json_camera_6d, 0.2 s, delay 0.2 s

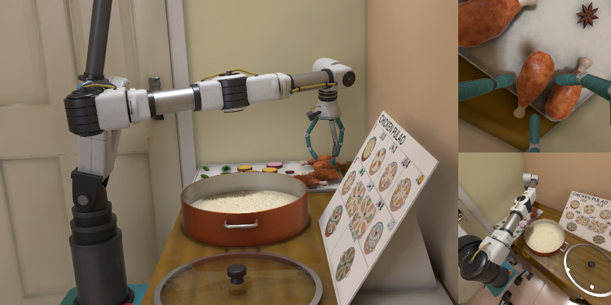R 325 16 1824, 8 91 41, -18 -40 90, 66, tips 0 -39 200, 34 20 199, -34 20 199. Base. Camera 549, -7 -97 -25
{"arm": {"position": [0.325, 0.016, 1.824], "rotation": [-0.980, 0.147, -0.133, -0.181, -0.396, 0.900], "gripper": 0.066, "thumb": [0.000, -0.039, 0.200], "index": [0.034, 0.020, 0.199], "middle": [-0.034, 0.020, 0.199]}, "base": [0.000, 0.000, 0.000]}

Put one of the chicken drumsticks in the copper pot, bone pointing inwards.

{"arm": {"position": [0.326, 0.040, 1.835], "rotation": [-0.980, 0.147, -0.133, -0.182, -0.395, 0.900], "gripper": 0.066, "thumb": [0.000, -0.039, 0.200], "index": [0.034, 0.020, 0.199], "middle": [-0.034, 0.020, 0.199]}, "base": [0.000, 0.000, 0.000]}
